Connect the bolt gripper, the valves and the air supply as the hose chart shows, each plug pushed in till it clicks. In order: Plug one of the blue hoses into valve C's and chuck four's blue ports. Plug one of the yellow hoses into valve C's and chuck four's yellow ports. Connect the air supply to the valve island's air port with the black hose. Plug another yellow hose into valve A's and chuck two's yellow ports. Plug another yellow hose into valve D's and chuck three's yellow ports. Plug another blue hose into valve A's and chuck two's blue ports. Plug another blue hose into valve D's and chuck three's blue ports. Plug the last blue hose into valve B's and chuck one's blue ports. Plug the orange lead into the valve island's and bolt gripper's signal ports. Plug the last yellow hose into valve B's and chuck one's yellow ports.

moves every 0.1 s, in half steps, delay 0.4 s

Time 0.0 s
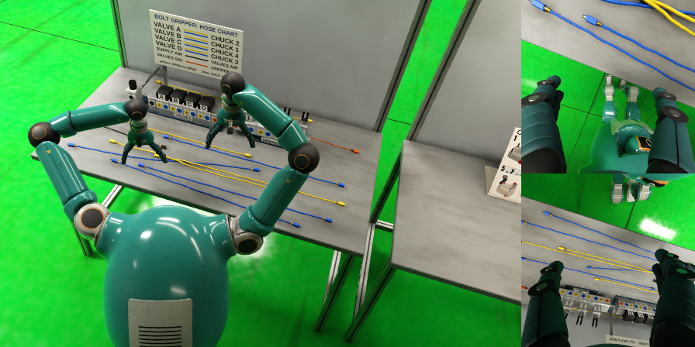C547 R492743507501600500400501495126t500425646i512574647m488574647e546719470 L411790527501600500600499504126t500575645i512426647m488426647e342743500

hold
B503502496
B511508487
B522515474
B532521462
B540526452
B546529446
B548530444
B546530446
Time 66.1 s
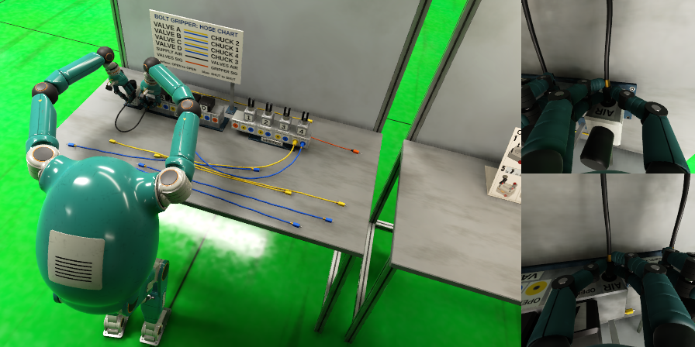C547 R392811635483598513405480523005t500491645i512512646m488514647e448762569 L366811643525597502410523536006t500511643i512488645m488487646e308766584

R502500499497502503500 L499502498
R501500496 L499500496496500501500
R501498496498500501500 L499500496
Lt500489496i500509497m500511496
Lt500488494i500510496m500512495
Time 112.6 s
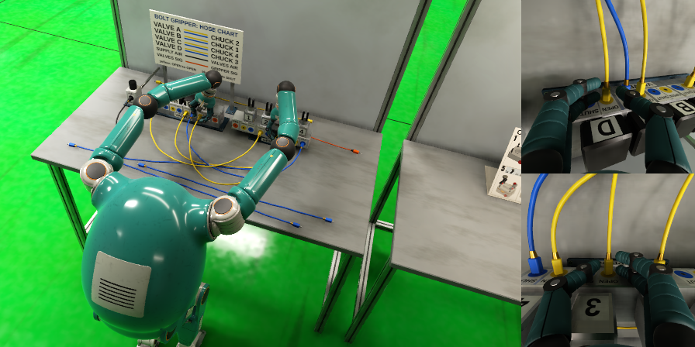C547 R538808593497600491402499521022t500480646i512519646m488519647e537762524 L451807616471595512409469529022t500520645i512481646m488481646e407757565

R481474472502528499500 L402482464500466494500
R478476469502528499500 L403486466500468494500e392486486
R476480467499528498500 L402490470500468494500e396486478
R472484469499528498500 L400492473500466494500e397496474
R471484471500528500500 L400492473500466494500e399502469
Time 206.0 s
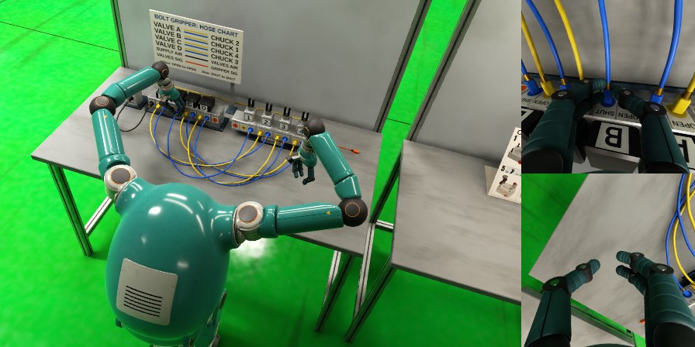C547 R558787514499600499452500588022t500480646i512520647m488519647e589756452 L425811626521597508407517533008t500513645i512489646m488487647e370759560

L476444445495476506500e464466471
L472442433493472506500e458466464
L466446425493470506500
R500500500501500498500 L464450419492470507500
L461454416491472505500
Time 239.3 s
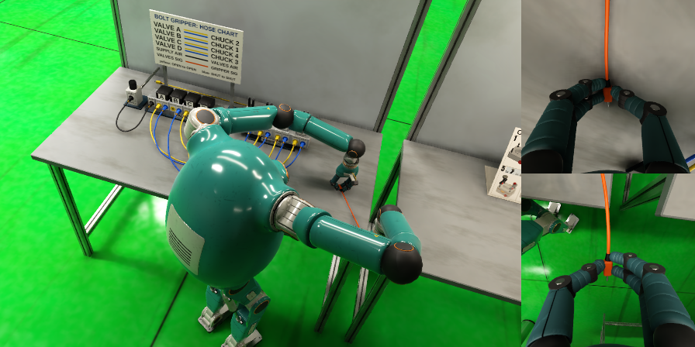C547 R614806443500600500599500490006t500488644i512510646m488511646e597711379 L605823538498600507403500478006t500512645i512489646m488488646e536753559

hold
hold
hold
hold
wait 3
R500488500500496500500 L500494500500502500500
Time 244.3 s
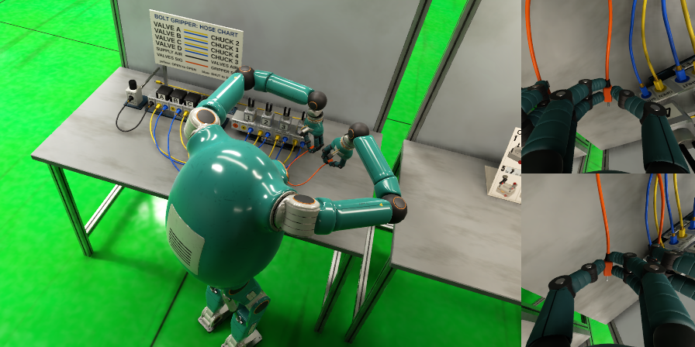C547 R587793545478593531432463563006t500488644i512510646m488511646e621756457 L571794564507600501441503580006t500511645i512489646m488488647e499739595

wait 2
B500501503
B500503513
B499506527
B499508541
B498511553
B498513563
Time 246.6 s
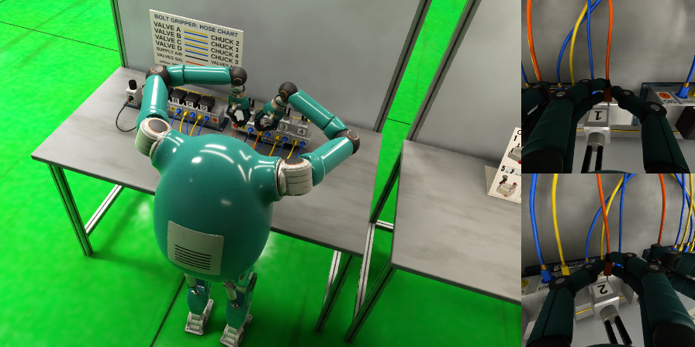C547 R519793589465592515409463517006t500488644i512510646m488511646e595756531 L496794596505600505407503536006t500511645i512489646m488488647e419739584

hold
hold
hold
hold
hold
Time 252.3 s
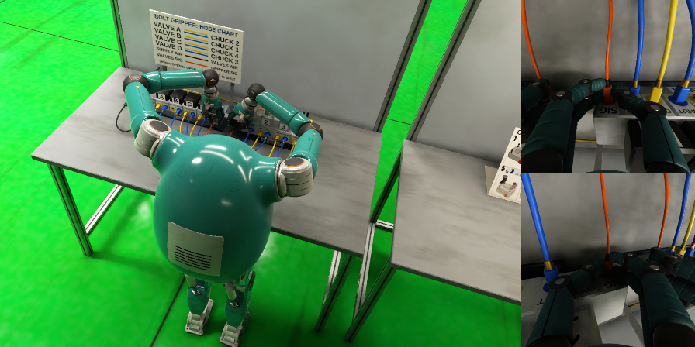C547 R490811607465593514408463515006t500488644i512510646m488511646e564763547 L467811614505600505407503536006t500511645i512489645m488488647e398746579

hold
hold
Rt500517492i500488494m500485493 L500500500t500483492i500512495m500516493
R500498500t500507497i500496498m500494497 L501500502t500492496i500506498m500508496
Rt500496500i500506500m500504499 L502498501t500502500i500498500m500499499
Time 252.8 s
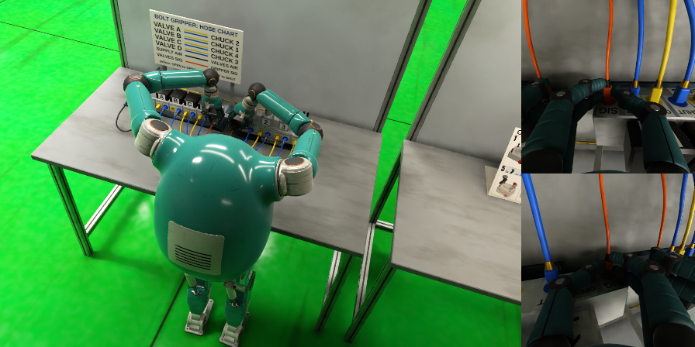C547 R490811607464593512409463516006t500488644i512510646m488511646e564763547 L467811614505600503406503535006t500511645i512489646m488488647e398745579

R501494498t500492501i500509501m500507500 L500494500t500505501i500495501m500496500
R503478489500502500500t500492501i500509501m500508500 L499486496500498500500t500505501i500495501m500496500
R510462476499506498500i500505501m500506501 L495478489500496500500t500504501i500496501
R518450463496512495500t500498500i500502500m500502500e536472496 L492468481498490501500t500502500i500498500
R528444452494516493500e543466492 L489462478498484501500
R541440446494518493500 L487458477498482501500t500499500
R553438445494518495500 L482454474498482501500
R563444446492518494500 L480454475498482501500
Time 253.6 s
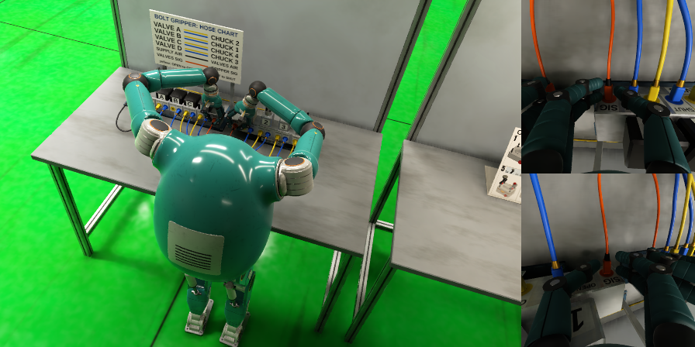C547 R492805603465593513409463519023t500479645i512519647m488519647e569759546 L466807613504600503406503533017t500518646i512484647m488484647e396743578

R570448448492518494500 L479454477498482501500i500501500
R573448450492516494500 L475454480498482501500
R575452451492516494500 L474454481498482501500
R576452453492518494500 L472454481498482501500
R576456455492518494500 L472456481498482501500
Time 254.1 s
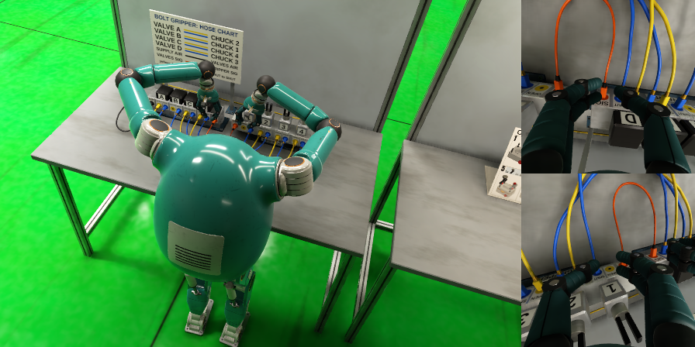C547 R504791591472595513411469534023t500479645i512519647m488519646e581753542 L463797607504600503402503518016t500517646i512483646m488484647e392738576

R579458456492518494500 L471454486498482501500e478468481
R581458456492518494500 L469454486499482502500
R581458456494518493500 L469454486499482502500
R581460458494518493500e549452438 L469456486498482501500
R583462457494518493500e548442430 L468456489498482501500
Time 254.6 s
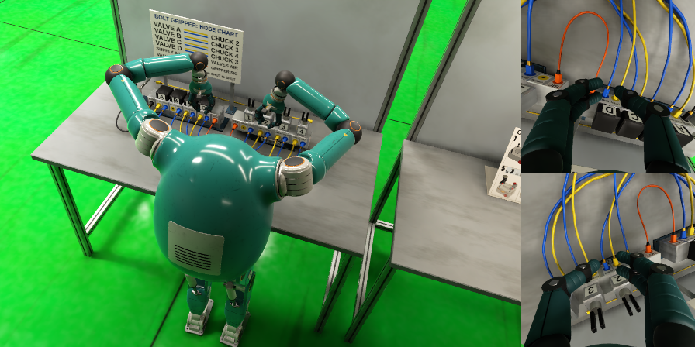C547 R524778578479597512417476550023t500479645i512519647m488519646e596745532 L456784601503600503400503502016t500517646i512484646m488484647e385732571

R583462457492518494500e542452429 L466456489498482501500
R583466457492518494500 L466458489498482501500
R586466458494518493500 L466456491498482501500
R586470460494518493500e528458423 L464460492498482501500
R588472460492518494500e523456420 L462460490498482501500
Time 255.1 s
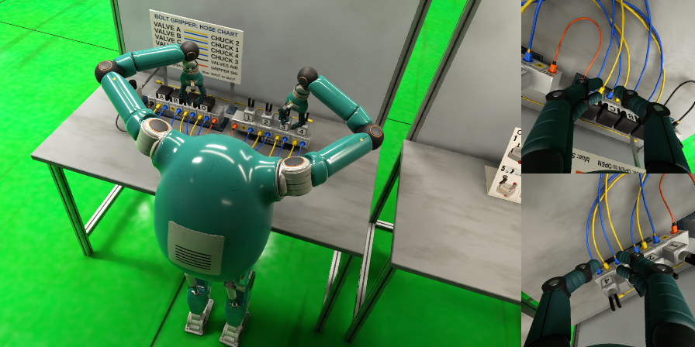C547 R547767567487599510426483565023t500479645i512519647m488519646e610734517 L447772598502600502401502485016t500517646i512484646m488484647e379724565

R588474458494518493500 L458462491498482501500
R586480460494516493500 L456468492499482502500
R581492464494518493500 L460486493499482502500
R568504470494518493500 L467502495498482501500
R546516480494514495500 L480514497498486501500
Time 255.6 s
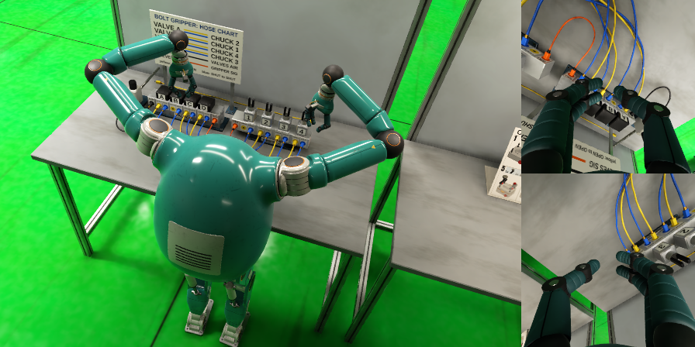C547 R571758556493600505437492577023t500479645i512519647m488519646e618724497 L438761595502600501405502468016t500517646i512484646m488484647e373719559

R526522490495510497500 L492518500500490500500
R512516497 L498512501
L500504500
hold
hold
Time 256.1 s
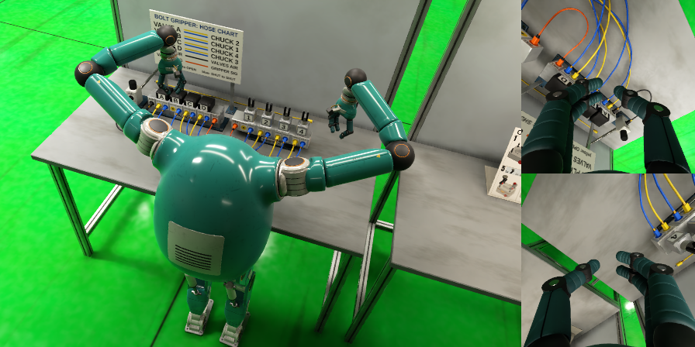C547 R590758547499600501450499587023t500479645i512519647m488519646e621722481 L428758593501600500412501453016t500517646i512484646m488484647e368718552

R500500500
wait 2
B500500503
B500500512
B500499526
R500500500499500498500 B500498539
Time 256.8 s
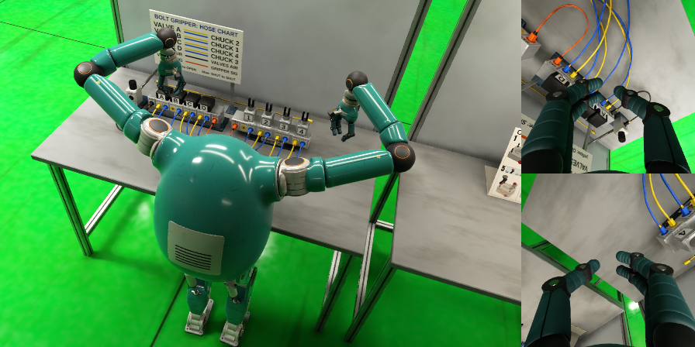C547 R591759547499600500451500587023t500479645i512519647m488519646e621722481 L428759593501600500412501452016t500517646i512484646m488484647e368718552

R500500500 B501498551
B501498561
B501498568
B501498573
B501498576
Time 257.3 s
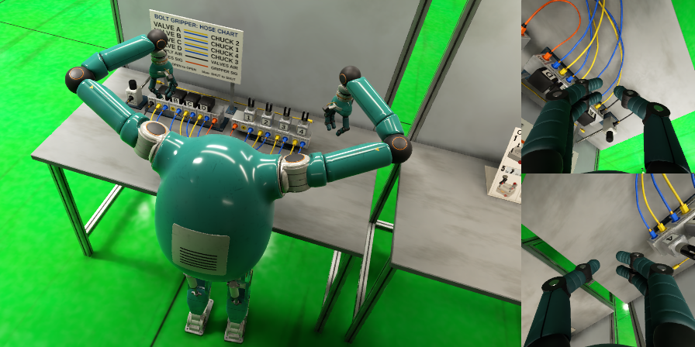C547 R586759556500600500444500583023t500479645i512519647m488519646e621722490 L419759588501600501417501444016t500517646i512484646m488484647e363718543

B500498576
L500500500498500501500 B500498573
B501498567
B501498559
B500498550
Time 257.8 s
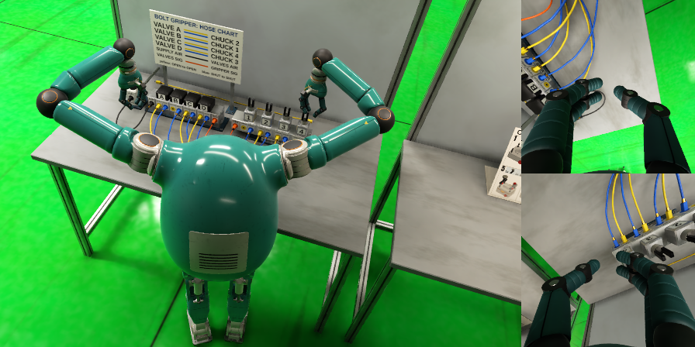C547 R560759582500600500422500563023t500479645i512519647m488519646e612722533 L391759565501600501437501423016t500517646i512484646m488484647e351718503

B500499539
B500500526
B500500512
hold
hold
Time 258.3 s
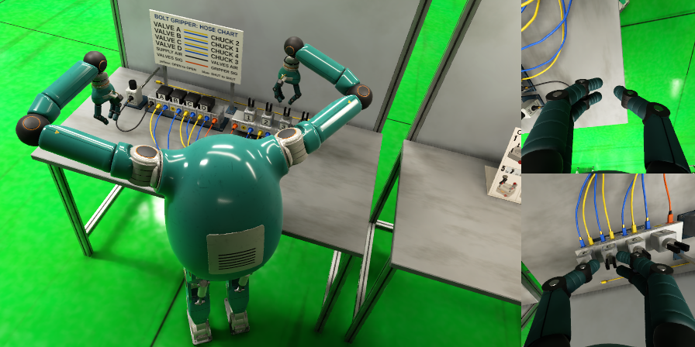C547 R540760595501600500411501546023t500479645i512519647m488519646e602722555 L377759545501600500453500412016t500517646i512484646m488484647e349718479

hold
hold
hold
R512506511500504500500
R523514522500512500500
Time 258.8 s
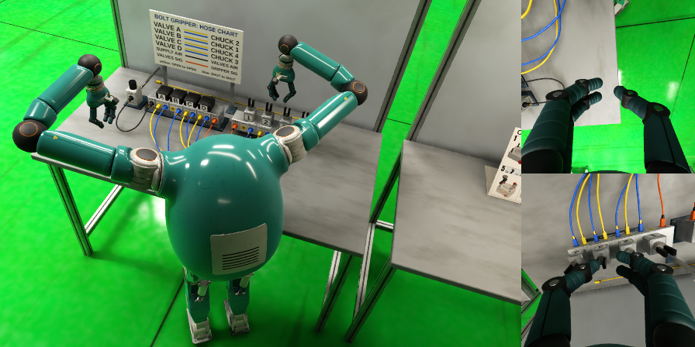C547 R536759597500600500410500543023t500479645i512519647m488519646e598722561 L375759541500600500456500410016t500517646i512484646m488484647e350718473

R532522532500522500500
R541528540500532500500
R546532545500538500500
R548536549502538499500
R550536550502536499500
R550536550500538500500
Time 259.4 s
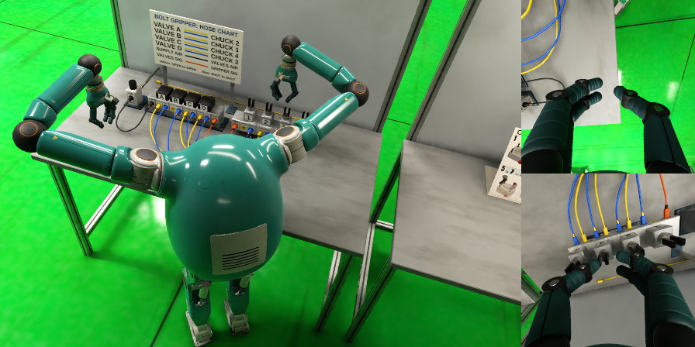C547 R540762601500600500414500551023t500479645i512519647m488519646e599723559 L375759541500600500456500410016t500517646i512484646m488484647e350718473

R549538548500538500500
R548540549502536499500
R547540547502536499500
R547540547502538499500
R547542547500538500500
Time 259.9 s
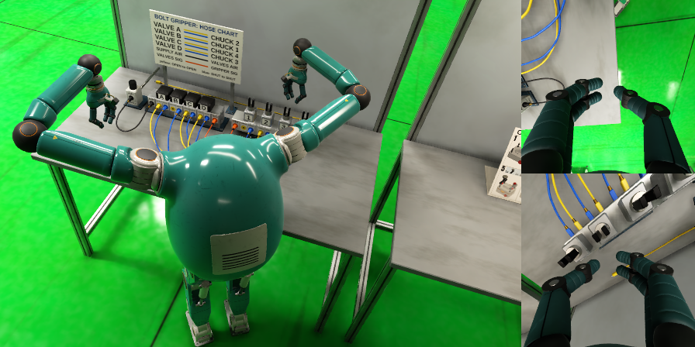C547 R554772616500600499440500580023t500479645i512519647m488519646e601726558 L375759541500600500456500410016t500517646i512484646m488484647e350718473

R544546545500538500500
R544548543501538498500
R542548544501536498500
R541552540502536499500
R538556537502538499500
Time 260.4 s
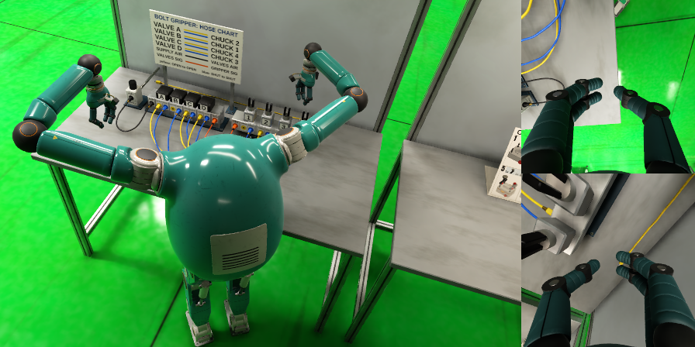C547 R565782627499600500467500594023t500479645i512519647m488519646e600730561 L375759541500600500456500410016t500517646i512484646m488484647e350718473

R530554531500538500500e482520518
R521550523500536500500
R512540513502528499500
R506532505502520499500
R503516503502510499500
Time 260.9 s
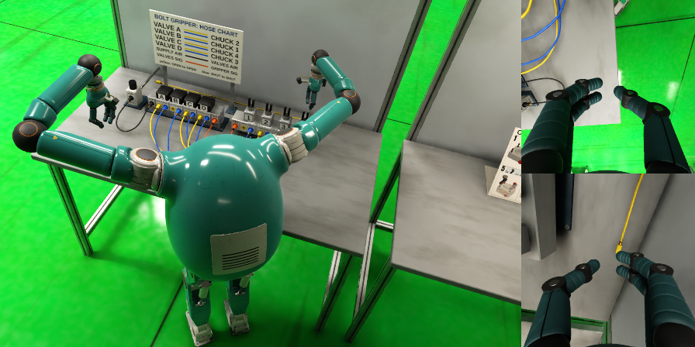C547 R576796639500600500502500600023t500479645i512519647m488519646e596737566 L375759541500600500456500410016t500517646i512484646m488484647e350718473

hold
hold
hold
hold
R495518506499502496500
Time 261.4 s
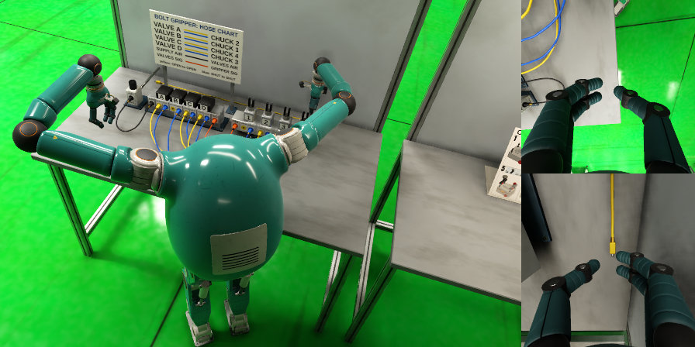C547 R580806642500600500524500597023t500479645i512519647m488519646e593741568 L375759541500600500456500410016t500517646i512484646m488484647e350718473

R491540511497504490500
R489556514497504490500
R493556510498504492500
R497550505498502494500
R499540502
R500528500
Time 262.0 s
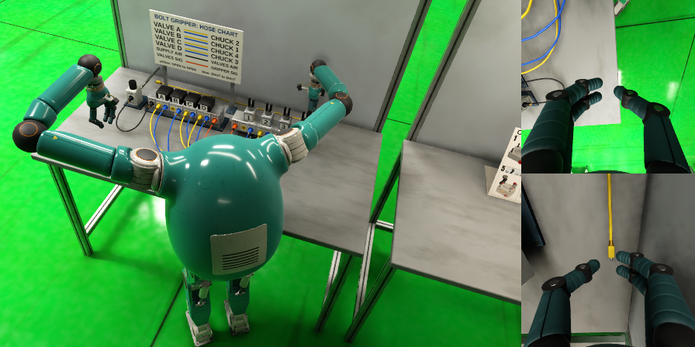C547 R578811644504600499526500597023t500479645i512519647m488519646e591743570 L375759541500600500456500410016t500517646i512484646m488484647e350718473

R500518500
R500508500
hold
hold
Rt500504500i500495500m500496500
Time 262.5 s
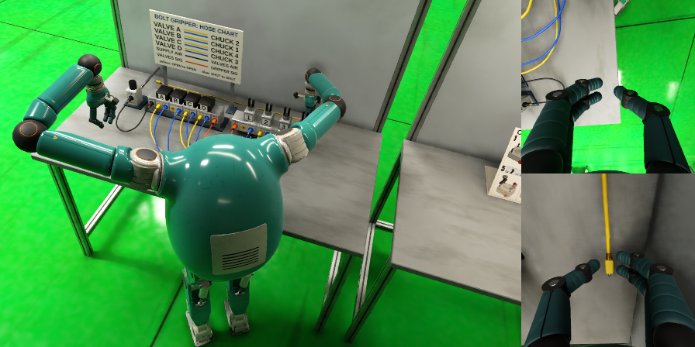C547 R578823645507600498527500596023t500479645i512519647m488519646e586750573 L375759541500600500456500410016t500517646i512484646m488484647e350718473

hold
Rt500504500m500496500
Rt500504500i500495500m500496500
Rt500504500i500495500m500496500
Rt500504500i500495500m500495500
Rt500499500i500495500m500498500
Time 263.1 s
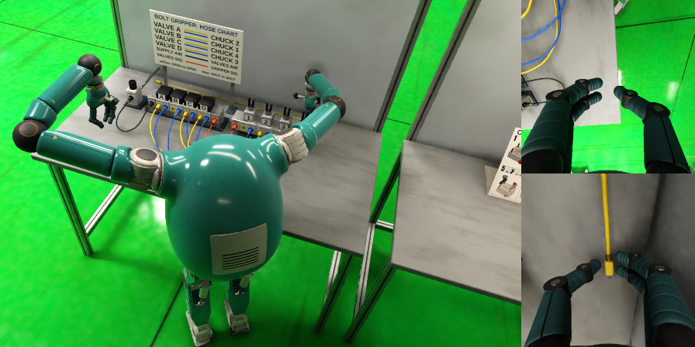C547 R578823645507600498527500596016t500483645i512516646m488516646e587750573 L375759541500600500456500410016t500517646i512484646m488484647e350718473

Rt500503499i500498499m500497499
Rt500511495i500493496m500492496
Rt500520491i500488494m500486494
Rt500521490i500485493m500484493
hold
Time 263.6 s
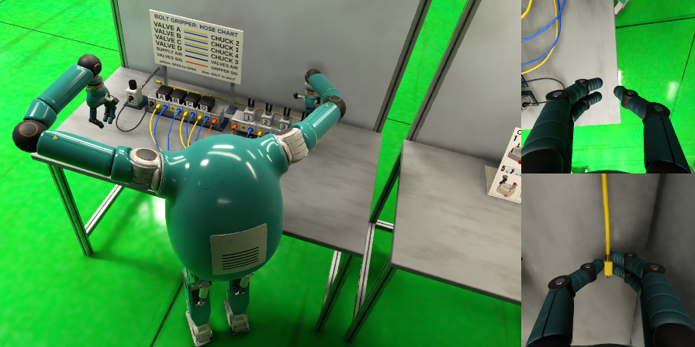C547 R578823645507600498527500596009t500485646i512511647m488513647e587750573 L375759541500600500456500410016t500517646i512484646m488484647e350718473

hold
hold
hold
hold
hold
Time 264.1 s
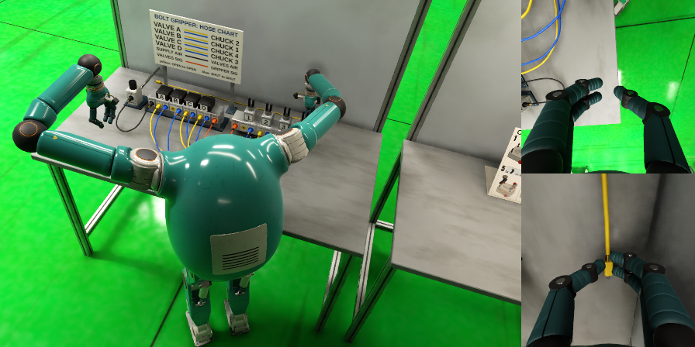C547 R578823645507600498527500596006t500488645i512510646m488512646e587750573 L375759541500600500456500410016t500517646i512484646m488484647e350718473

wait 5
R501482496
R499462490501496502500
R501444483501492502500
R503434476499488504500
R507424473499488504500
R512420469499488504500
R517420466501486504500e534448465
R518422463501486504500
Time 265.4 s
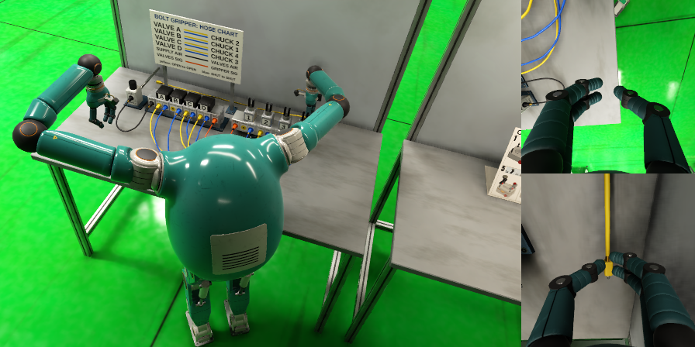C547 R578814642506600499523500597006t500488645i512510646m488512646e592744569 L375759541500600500456500410016t500517646i512484646m488484647e350718473

R519430465499486504500
R518442470499488504500
R517456478499490504500
R512470484499494502500
R506486492499496502500
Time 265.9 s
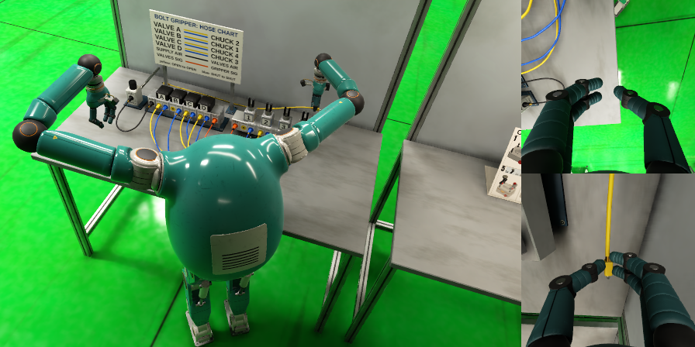C547 R581795634503600500512499599006t500488645i512510646m488512646e599734562 L375759541500600500456500410016t500517646i512484646m488484647e350718473

hold
R500500500
hold
hold
hold
